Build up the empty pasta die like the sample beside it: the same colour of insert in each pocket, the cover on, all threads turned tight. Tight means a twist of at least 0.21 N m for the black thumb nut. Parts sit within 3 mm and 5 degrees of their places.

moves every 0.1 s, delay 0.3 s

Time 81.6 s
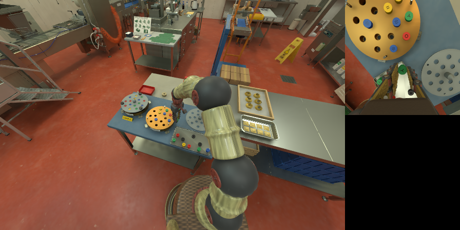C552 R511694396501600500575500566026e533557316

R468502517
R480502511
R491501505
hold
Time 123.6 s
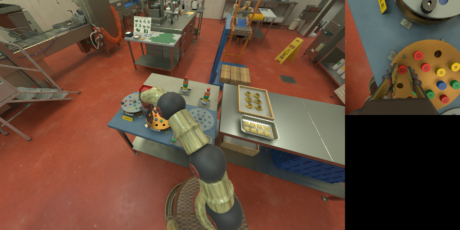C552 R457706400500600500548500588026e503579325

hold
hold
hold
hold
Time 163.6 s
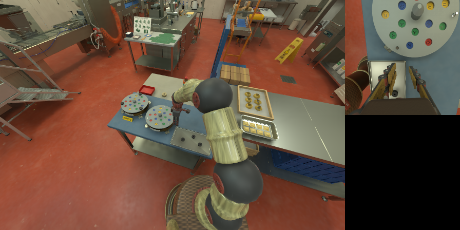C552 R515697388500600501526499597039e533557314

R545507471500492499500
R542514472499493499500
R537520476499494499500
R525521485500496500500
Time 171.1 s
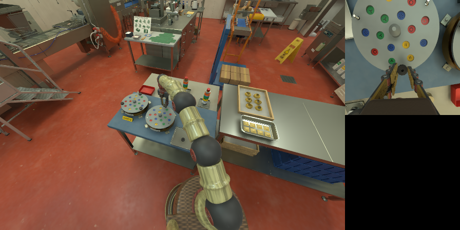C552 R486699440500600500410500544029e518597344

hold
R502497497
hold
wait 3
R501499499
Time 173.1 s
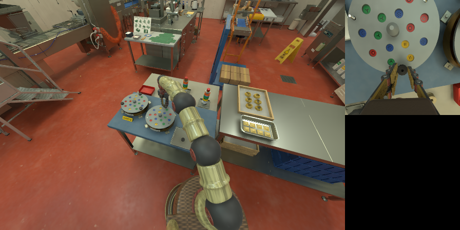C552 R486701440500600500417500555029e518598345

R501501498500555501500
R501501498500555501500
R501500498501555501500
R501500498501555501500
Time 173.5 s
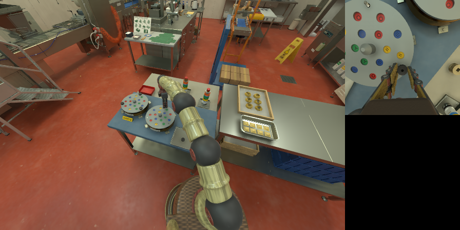C552 R486701440500600500481500598029e518598345

R501500498500555501500
R501500498500554501500
R501500498500554501500
R500500498500555501500
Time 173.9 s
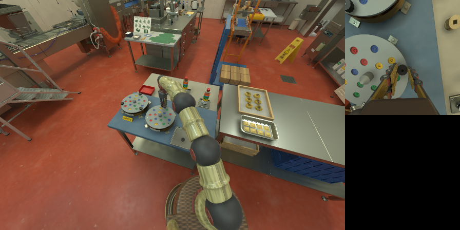C552 R486701440500600500559500581029e518598345

R500500498500555501500
R500500498501555501500
R500500498501555501500
R500500498501554501500
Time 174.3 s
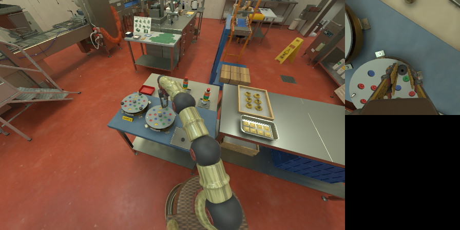C552 R486701440500600500599500514029e518599345

R500500498500554501500
R500500499501555502500
R501500499501555501500
R501500499501555501500
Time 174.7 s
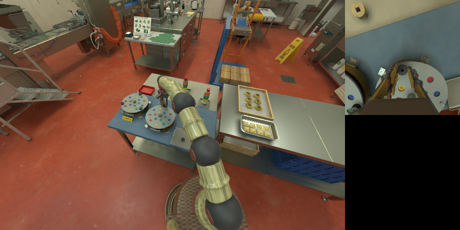C552 R486701440501600500578499438029e517598345

R501500499501554501500
R501500499501554501500
R501500499501555501510
R501500499501555501500
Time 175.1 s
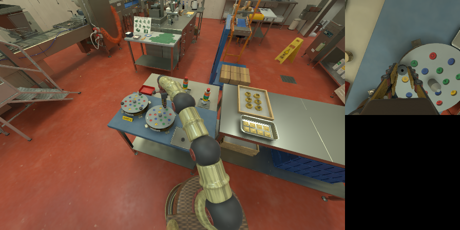C552 R486701440501600500509499400029e517599345

R501500499501547501500
R501500499501509500500
R501500499501469500500
R501499499500449500500
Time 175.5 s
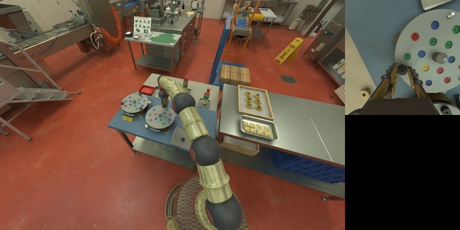C552 R486701440500600500434500425029e518599345

R502497498500445500500
R501497498500445500500
R501497498500445500500
R501497498501444499500
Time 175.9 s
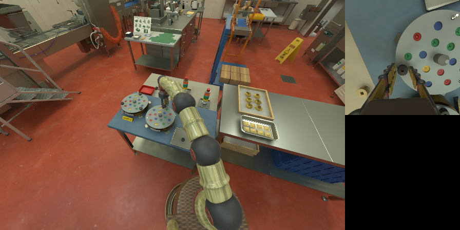C552 R486702440500600500455500411040e518599345

R501498498501444499500
R501498498500445500500
R502498499499445500500
R502498499500445499500
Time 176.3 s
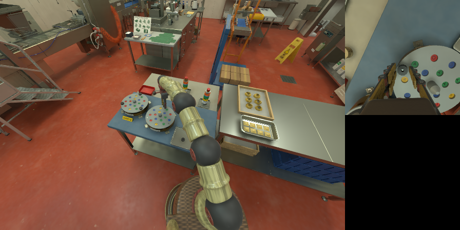C552 R486702440500600500536500407040e518598345

R501498498500445499500
R501498498500445500500
R501498499500445500500
R501498499500445500500
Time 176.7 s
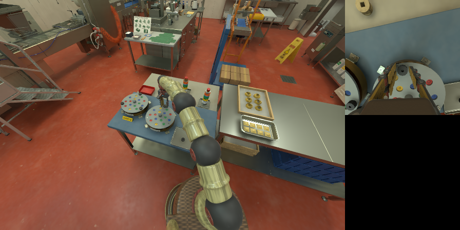C552 R486702440500600500593500463040e518598345

R501498498500444499500
R501498498500444499500
R501498498500445500500
R501498499500445500500
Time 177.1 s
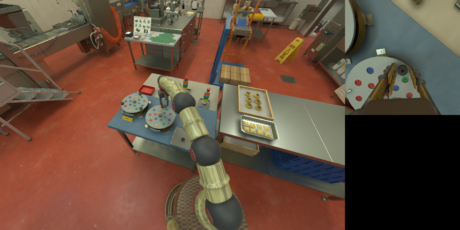C552 R486702440500600500590500544040e518598345

R502498499500445500500
R501498498500445500500
R501498498500445500500
R501498498501445500500
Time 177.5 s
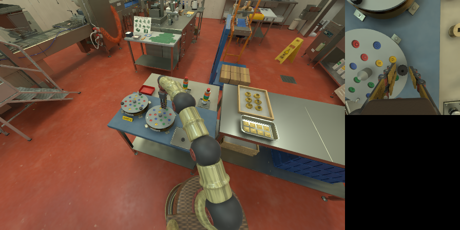C552 R486702440500600500528500596040e518598345

R501498499501445500500
R501497498500445499500
R501497498500445499480
R501498499500444500500
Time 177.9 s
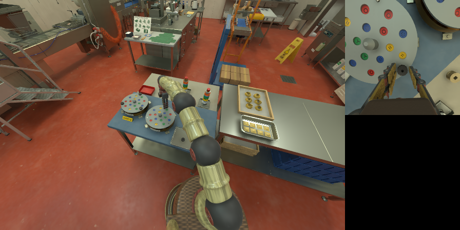C552 R486702440500600500448500586040e518598345

R502498499500448500500
R502498498500468500500
R501498498500489500500
hold
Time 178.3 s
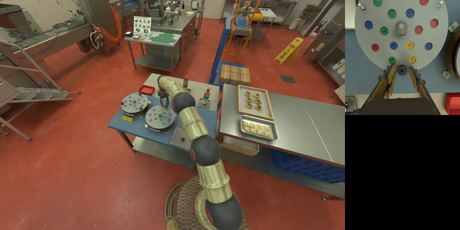C552 R486702440500600500402500519039e518598345

hold
hold
hold
R502498498500523500500
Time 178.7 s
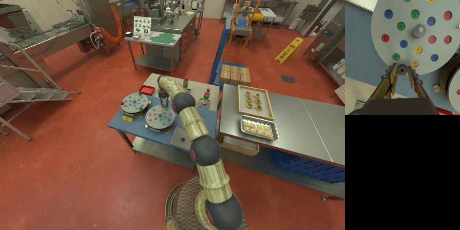C552 R486701440500600500400500491030e518598345

R502498498500546500500
R501498498500555501500
R501498498500555501500
R501498498500555501500
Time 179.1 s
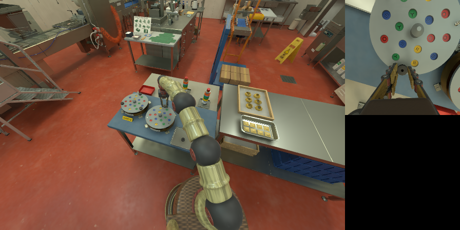C552 R486701440500600500400500504029e518598345

R501498498501555501500
R501498498501555501500
R501498498501556501500
R501498498500556501500
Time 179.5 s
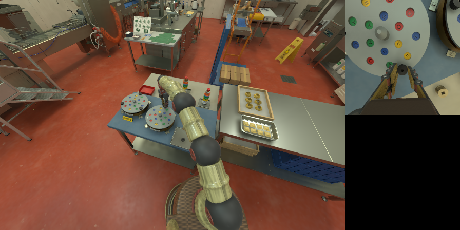C552 R486702440500600500435500576029e518598345

R500498498501555501500
R500498498501555501500
R500498498501555501500
R500498499501555501500
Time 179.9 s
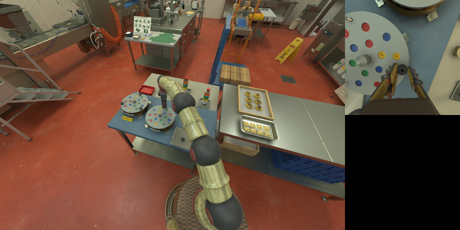C552 R486702440501600500513500599029e518598345

R500498499500556501500
R500498499500556501500
R500498499501555501500
R500498499501555501500
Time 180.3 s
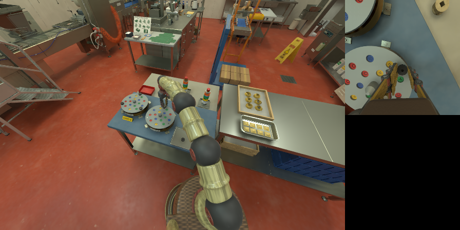C552 R486702440500600500582500558029e517598345

R501498499501555501500
R501498499501556501500
R501498499501556501500
R501498499501555501500
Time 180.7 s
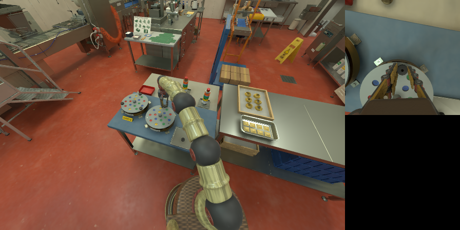C552 R486702440501600500598499479029e517598345

R501498499501555501500
R501498499501555501500
R501498499502555501500
R502498499502556501500
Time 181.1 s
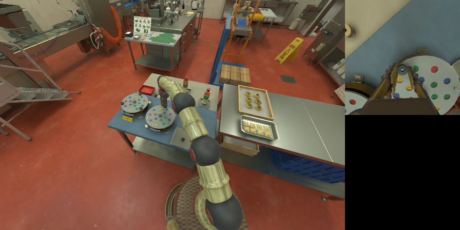C552 R486702440501600499550499413029e518599345

R502498499501556501510
R502498499501555500500
R502498498501548500500
R502498498500510500500
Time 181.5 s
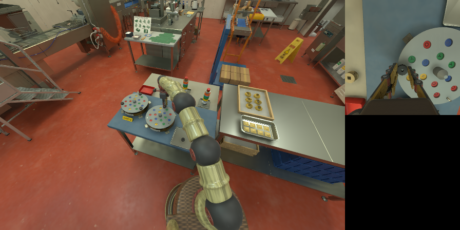C552 R486702440500600500470500405029e518598345

R501498498500468500500
R500498499500448500500
R500498498501444499500
R501498498501444499500
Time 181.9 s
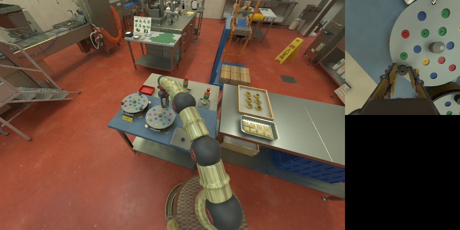C552 R486702440500600500424500435037e518598345

R501497498500445500500
R502497499500445500500
R502498499500445499500
R501498498500445499500
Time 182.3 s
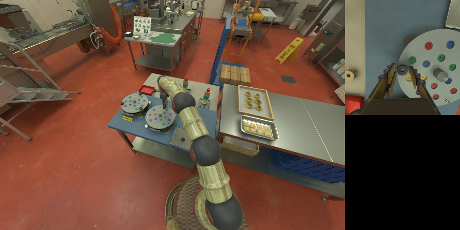C552 R486702440500600500495500400040e518598345

R501498498500445500500
R501498499500445500500
R502498499500445499500
R501498498500444499500
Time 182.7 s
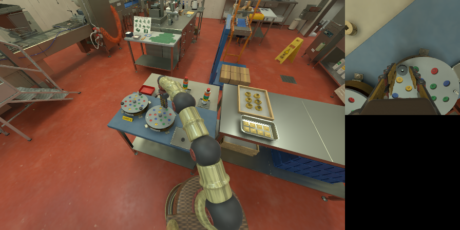C552 R486702440500600500570500428040e518598345

R501498498500444500500
R501498498500445500500
R501497499500445499500
R501498499500445499500
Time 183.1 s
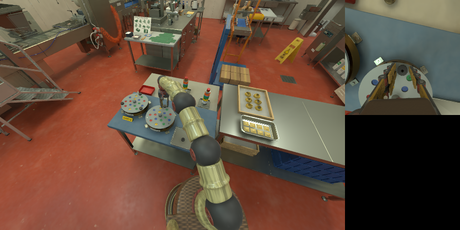C552 R486702440500600500600500504040e518598345

R501498499500445500500
R502498498500445500500
R502498498500445500500
R501498498500445499500
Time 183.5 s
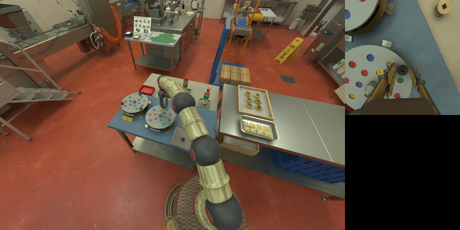C552 R486702440500600500565500576040e518598345

R501498498500445499500
R500498498500444500500
R501498499500444500500
R502498499500445500500
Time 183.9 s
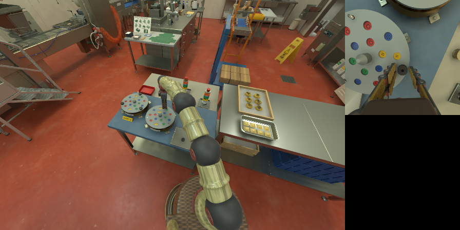C552 R486702440500600500488500599040e518598345

R502498498500445500480
R501498498500445500500
R501498498501449500500
R501498498501468500500
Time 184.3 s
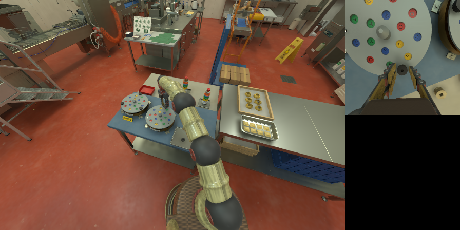C552 R486702440500600500418500558040e518598345

R501498498500488500500
hold
hold
hold
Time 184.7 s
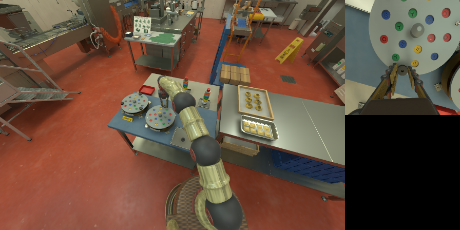C552 R486702440500600500400500493030e518598345

hold
R501497499500523500500
R501497498500546500500
R501497498500555501500
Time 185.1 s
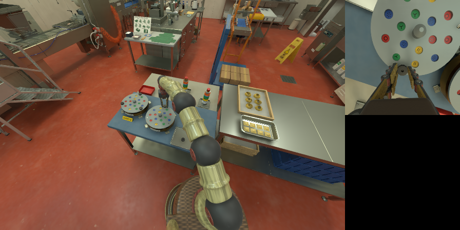C552 R486702440500600500400500491030e518598345

R501497498500556501500
R501497498500555501500
R501497498500555501500
R501497498501556501500
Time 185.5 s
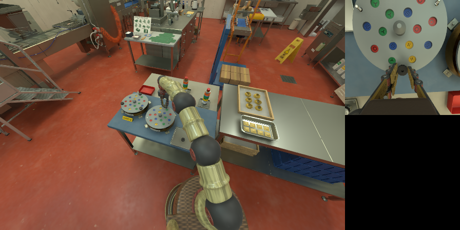C552 R486702440500600500410500544030e518598345

R501497498501556501500
R501497498501555501500
R501497498501555501500
R501497498501555501500
